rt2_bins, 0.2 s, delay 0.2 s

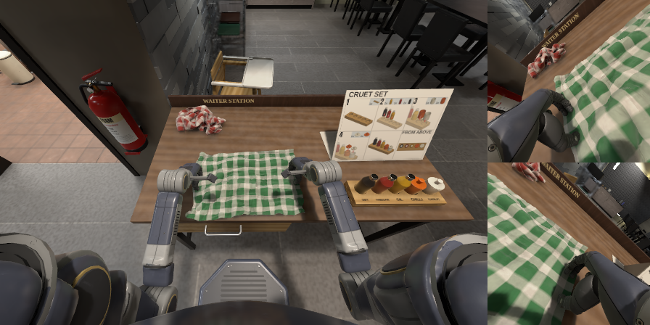R 487 -212 817, 0 0 -100, 100 6 0, 40, tips 15 19 124, 24 75 126, 6 75 125, -10 40 66, -21 39 59. L 461 188 815, 0 0 -100, -100 -6 0, 40, tips 15 -19 124, 23 -74 125, 6 -74 125, -10 -40 66, -21 -39 60. Base. Head 0 54. Camera 105 -1 1452, 58 0 -81, 0 -100 0

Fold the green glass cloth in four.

0 128 128 127 128 128 128 174 128 132 128 128 123 128 128 124 128 128 128 128 128 128 128 128 128 128 128 128 128 169 128 125 128 128 132 128 128 132 128 128 128 128 128 128 128 128 128 128 128 128
